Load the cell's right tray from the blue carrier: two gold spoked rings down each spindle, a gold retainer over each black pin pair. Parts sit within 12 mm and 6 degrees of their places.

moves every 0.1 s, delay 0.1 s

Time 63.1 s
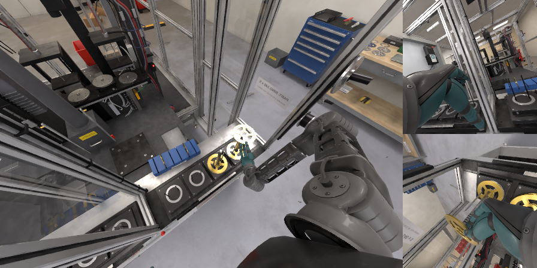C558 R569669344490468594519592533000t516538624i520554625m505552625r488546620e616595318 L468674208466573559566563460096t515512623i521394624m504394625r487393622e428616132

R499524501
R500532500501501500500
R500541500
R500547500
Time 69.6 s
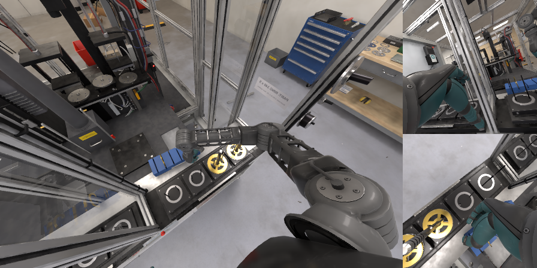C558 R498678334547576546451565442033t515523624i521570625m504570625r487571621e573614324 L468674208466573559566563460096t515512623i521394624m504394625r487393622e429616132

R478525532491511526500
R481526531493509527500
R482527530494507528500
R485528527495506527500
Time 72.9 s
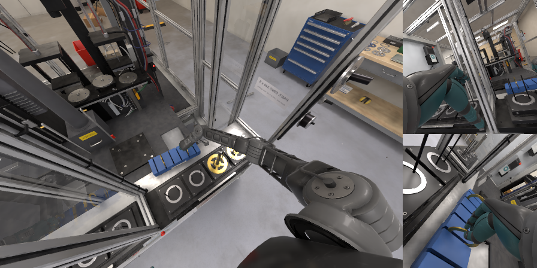C558 R478712359488597521413500451005t515534624i521552626m504554625r487551622e566627313 L468674208466573559566563460096t515512623i521394624m504394625r487393622e428616132

Rt502519495i499490496m500497498
Rt500505500i500501500m500499500
Rt500507498i500492497m500497500r500496500
R500498500t502517493i499484493m500493497
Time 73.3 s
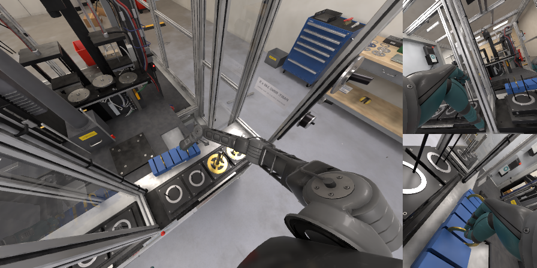C558 R478712359488597521413500451000t515536624i520551626m504552624r487551622e566627313 L468674208466573559566563460096t515512623i521394624m504394625r487393622e428616132

R500487500t503528487i498478490m500491495
R500473500501499499500i497481491e517491510
R500465500506495497500t504529487i497480490m501491496e520486514
R501466497511491494500t505522489i498487492r500504500
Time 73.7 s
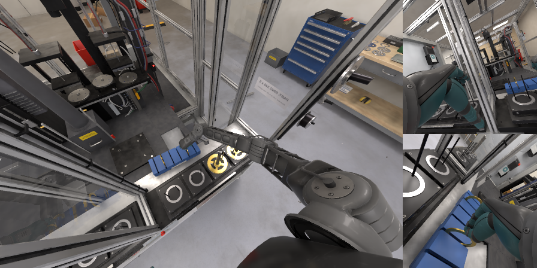C558 R478707359489597522413501450000t514543621i521545624m503547623r487547622e570625315 L468674208466573559566563460096t515512623i521394624m504394625r487393622e428616132

R502471490516487491500t505522489
R503479489516487491500t506523489i498487493
R502490494
hold
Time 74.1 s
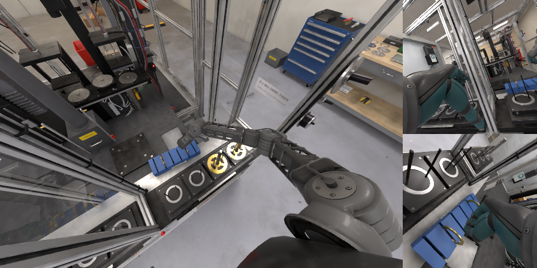C558 R479694356494591540424522439000t513545621i522547624m504548624r487550622e577620319 L468674208466573559566563460096t515512623i521394624m504394625r487393622e428616132

R500500501500500500500t506521489
Rt505517492i499486493m501494497
Rt504508496i500491496m501497498
Rt502499499i501497499m501500500
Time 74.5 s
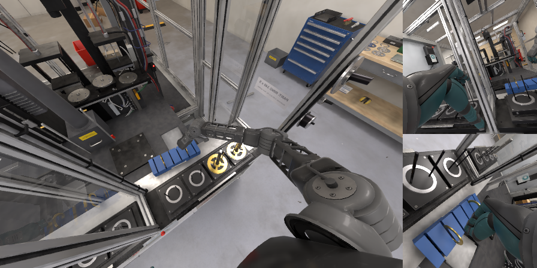C558 R480693356495591542425524438000t513546621i521549625m503548624r487551622e577619320 L468674208466573559566563460096t515512623i521394624m504394625r487393622e428616132

Rt501493501i500502501m500502501
Rt501494501i501502501
R499505502496503502500t500492502i501505502m499506502r500504500
R499510504492506504500t500487502i501513502m499514501r500511500
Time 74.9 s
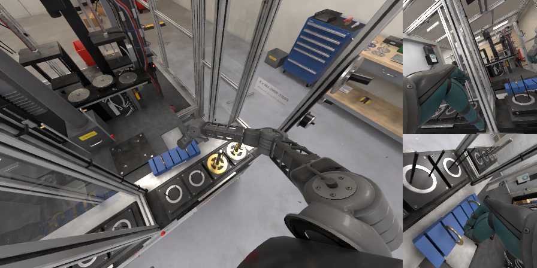C558 R479693356494591541425524438000t514540621i522550625m504550625r487551622e577619320 L468674208466573559566563460096t515512623i521394624m504394625r487393622e428616132

R499513505490508506500t500484502i501519501m500514500r500514500
R498513505490508506500i499517500m500516500r500516500
R499512505490508506500i499512498r500509500
R498511505490508506500i498506498m500506500r500506500
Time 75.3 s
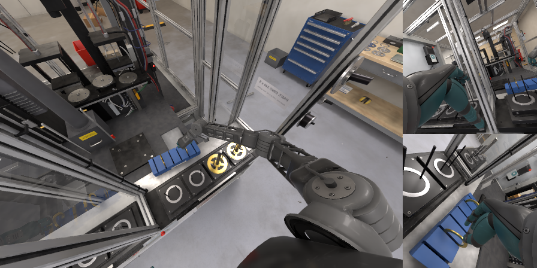C558 R479699358491595530417510444026t514525624i523566628m503565626r487565622e575622318 L468674208466573559566563460096t515512623i521394624m504394625r487393622e428616132

R500508503493505503500t501499500i499502499
R499504501t501500500
Ri499499500m501500500
hold
